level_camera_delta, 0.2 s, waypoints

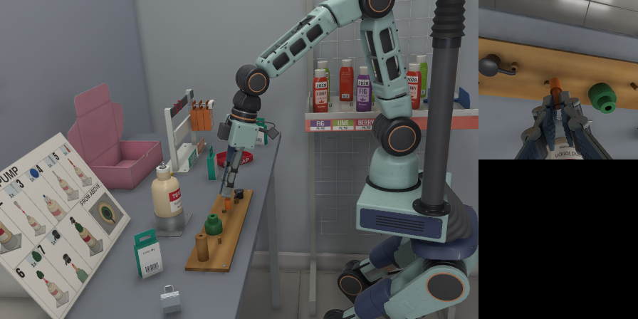R -69 490 1049, -30 95 -9, 28 0 -96, 8. Base. Camera 574, -3 37 93, 100 7 0

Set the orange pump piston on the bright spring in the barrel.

R488465498499501504498 B500500500
